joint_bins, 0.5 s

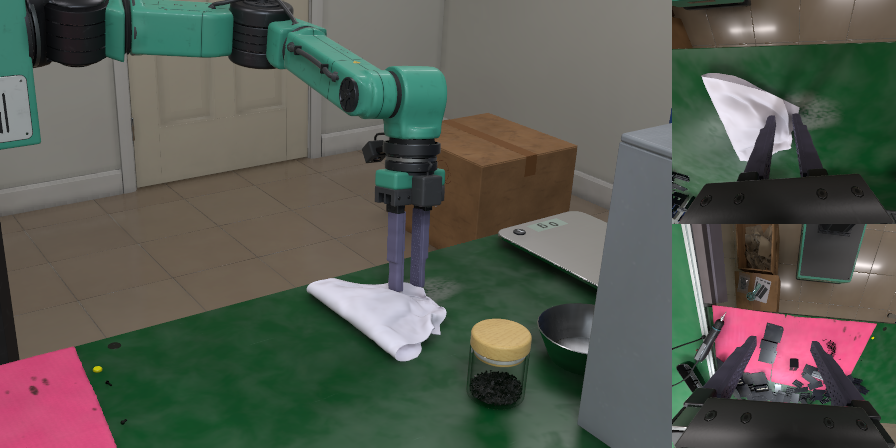R joints -13 125 39 109 130 -97 38, 398 -281 267, 0 0 -100, 0 100 0, 80. L joints 77 76 -81 82 93 -75 10, 493 459 25, 18 -12 -98, -6 99 -13, 24. Torso joints 620. Camera 1280 -154 523, -77 50 -39, 53 84 2

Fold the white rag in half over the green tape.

128 128 128 128 128 128 128 255 127 128 127 130 125 130 130 51 128
